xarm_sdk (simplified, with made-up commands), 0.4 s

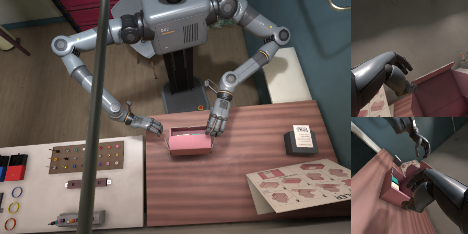R 473 -230 930, 36 36 -86, 34 81 48, 41, tips 17 18 124, 26 76 125, 6 76 125, -15 76 121. L 572 16 1071, 52 -50 -69, -71 19 -68, 42, tips 17 -18 123, 26 -76 124, 6 -76 124, -15 -76 121. Base. Camera 782 -101 1858, -35 -1 -94, 22 97 -10
right.set_servo_cartesian([473.0, -230.0, 929.9, 151.0, 9.8, 151.6])
right.set_gripper_position(365)
right.move_thumb(16.8, 17.8, 123.8)
right.move_index(26.1, 75.6, 124.9)
right.move_middle(5.6, 75.5, 124.8)
right.move_ring(-15.2, 75.8, 120.7)
left.set_servo_cartesian([572.3, 16.1, 1070.9, -135.6, -15.0, -119.2])
left.set_gripper_position(369)
left.move_thumb(17.3, -17.7, 123.1)
left.move_index(26.2, -76.1, 124.3)
left.move_middle(5.6, -75.6, 124.1)
left.move_ring(-15.2, -76.4, 120.7)
base.move(0.0, 0.0, 0.0)

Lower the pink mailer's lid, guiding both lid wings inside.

right.set_servo_cartesian([497.1, -240.6, 953.0, 143.6, -1.7, 140.7])
right.set_gripper_position(367)
right.move_thumb(16.8, 17.5, 123.8)
right.move_index(25.8, 75.6, 124.8)
right.move_middle(5.6, 75.6, 124.7)
right.move_ring(-14.8, 75.9, 120.6)
left.set_servo_cartesian([577.4, 53.3, 1069.9, -135.4, -24.1, -133.8])
left.move_thumb(17.2, -17.8, 123.1)
left.move_index(26.1, -76.4, 124.3)
left.move_middle(5.6, -75.4, 123.9)
left.move_ring(-15.5, -76.5, 120.6)
base.move(-0.1, 0.0, 0.0)
